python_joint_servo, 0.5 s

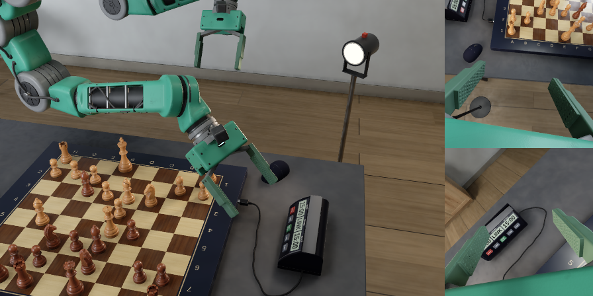R joints 15 -43 58 91 152 66 4, 495 -406 174, 70 -33 -64, -53 -84 -14, 104. L joints -11 -59 87 85 83 -126 148, 326 22 240, 0 -62 -78, -99 13 -10, 104. Torso joints 294. Camera 602 -1132 789, -18 80 -57, 98 22 0
right.servo_j([0.266, -0.753, 1.009, 1.589, 2.661, 1.148, 0.075])
right.gripper.move(0.104)
left.servo_j([-0.191, -1.028, 1.512, 1.486, 1.452, -2.202, 2.579])
left.gripper.move(0.104)
torso.move(0.294)

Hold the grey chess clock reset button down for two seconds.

finish()
